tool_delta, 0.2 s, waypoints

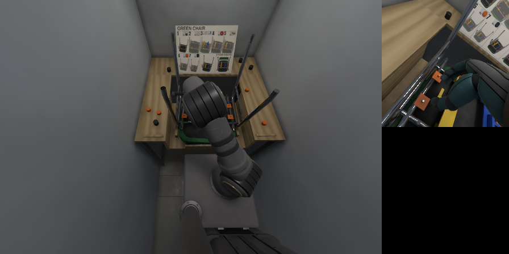R -43 626 505, -21 96 -18, 5 20 98, 39, tips 13 14 104, 20 65 105, 5 65 105. Base. Head 0 62. Camera 834, 0 88 47, 100 0 0

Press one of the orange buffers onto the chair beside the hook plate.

R527512490502501473501t500500500i500500500m500500500
